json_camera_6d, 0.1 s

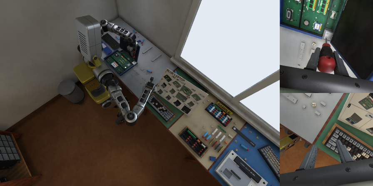R 82 -16 1207, 3 16 99, 100 3 -4, 48. L -68 -410 1365, 2 40 92, 69 -67 28, 32. Base. Camera 1268, -2 -41 -91
{"right": {"position": [0.082, -0.016, 1.207], "rotation": [0.039, -0.986, 0.162, 0.999, 0.034, -0.036], "gripper": 0.048}, "left": {"position": [-0.068, -0.410, 1.365], "rotation": [-0.728, -0.624, 0.285, 0.686, -0.671, 0.281], "gripper": 0.032}, "base": [0.000, 0.000, 0.000]}

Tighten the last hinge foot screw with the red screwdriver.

{"right": {"position": [0.082, -0.016, 1.207], "rotation": [0.039, -0.986, 0.161, 0.999, 0.034, -0.035], "gripper": 0.048}, "left": {"position": [-0.068, -0.408, 1.370], "rotation": [-0.727, -0.624, 0.285, 0.686, -0.671, 0.281], "gripper": 0.029}, "base": [0.000, 0.000, 0.000]}
